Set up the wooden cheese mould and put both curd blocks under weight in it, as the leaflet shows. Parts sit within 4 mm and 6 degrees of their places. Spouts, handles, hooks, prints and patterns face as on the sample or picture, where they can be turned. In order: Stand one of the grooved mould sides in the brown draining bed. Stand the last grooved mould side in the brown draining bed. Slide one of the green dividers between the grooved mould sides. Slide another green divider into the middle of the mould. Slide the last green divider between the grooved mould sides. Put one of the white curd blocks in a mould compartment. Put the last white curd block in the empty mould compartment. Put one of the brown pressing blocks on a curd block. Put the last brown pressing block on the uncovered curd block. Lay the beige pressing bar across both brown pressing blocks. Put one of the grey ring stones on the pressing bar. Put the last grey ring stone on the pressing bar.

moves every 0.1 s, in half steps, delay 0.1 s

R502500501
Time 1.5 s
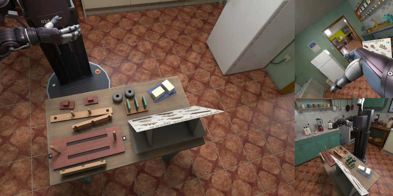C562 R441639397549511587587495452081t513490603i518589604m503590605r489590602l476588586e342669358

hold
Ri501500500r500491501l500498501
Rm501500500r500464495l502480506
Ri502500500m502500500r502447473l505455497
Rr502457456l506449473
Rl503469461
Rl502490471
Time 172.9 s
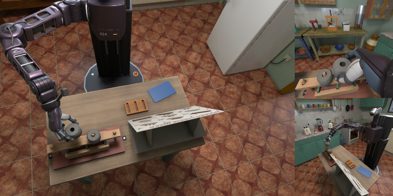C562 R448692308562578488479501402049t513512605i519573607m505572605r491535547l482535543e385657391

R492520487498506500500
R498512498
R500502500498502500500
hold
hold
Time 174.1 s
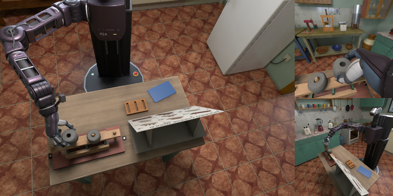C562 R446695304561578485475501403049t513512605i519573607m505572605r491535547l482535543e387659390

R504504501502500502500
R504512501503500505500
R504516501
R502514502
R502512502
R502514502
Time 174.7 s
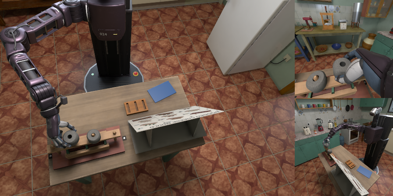C562 R447698304559579486475502403049t513512605i519573607m505572605r491535547l482535543e388660389

R502516502
R502520502
R501528504
R501536504
R501538504
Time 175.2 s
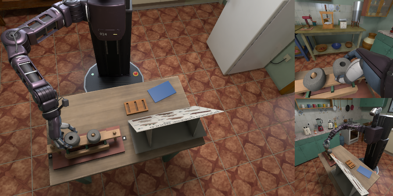C562 R447703304559579486475502403049t513512605i519573607m505572605r491535547l482535543e388662389

R502530502
R502518502
R502508502
hold
R502500502
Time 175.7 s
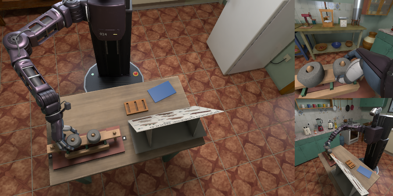C562 R447710304559579486475502403049t513512605i520573607m505572605r491535547l482535543e388666388

Rt502528493i498495501
hold
hold
R502502502t500515498i500497500m500489498
Rt500501500i501499500m500500501
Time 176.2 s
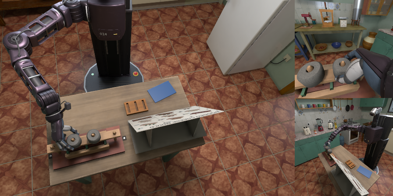C562 R447710304559579486475502403049t513511605i518574608m505572605r491535547l482535543e388666388

Rt500498500i501502500m500502500
R502500502t500497500i500504500m500504500
R502498502t500486499i500507499m500510499r500500501l500500501
R502494502t500475496i500510497m500516499r500499504l500499503
R502480502t500482498i501511497m500512500r500499503
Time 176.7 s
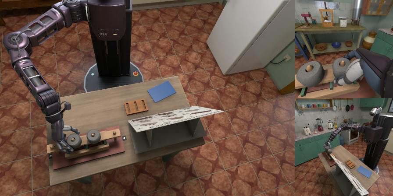C562 R447710304559579486475502403067t513501605i519581607m505580605r491535548l481535544e388666388

R499464504t500492499i501508498r500499505l501498503
R494440511l501499503e488466512
R484426526t500502501i500501500r500500504l501499502
R465424549r500500502
R447436571r500500502l500500501
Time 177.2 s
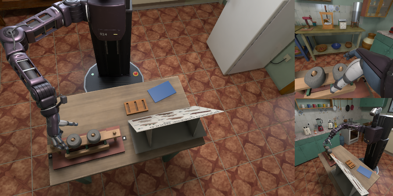C562 R445698307559579486475502403081t513489603i520589604m505590605r491534554l482532548e386660390

R437444586l500500501
R435450590
R439456588l500500501
R444462579
R457470563
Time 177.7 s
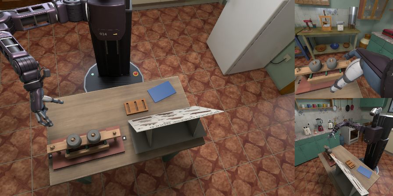C562 R429686327559579485474501403081t513489603i520588605m505590605r491534556l482532550e369657408

R470478542
R487490522
R497496510
R502500502
hold
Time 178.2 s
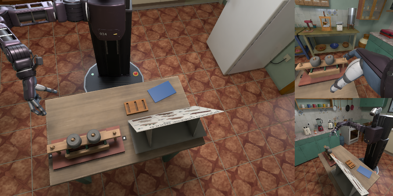C562 R424683334559579486475502403081t513489603i520588605m505590605r491534556l482532550e363659417

hold
hold
hold
R502500500
hold
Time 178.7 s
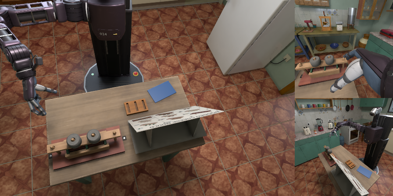C562 R424683334559579486475502403081t513489603i520588605m505590605r491534556l482532550e363659417

hold
hold
hold
hold
hold
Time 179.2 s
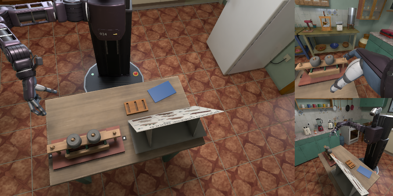C562 R424683334559579486475502403081t513489603i520588605m505590605r491534556l482532550e363659417

done
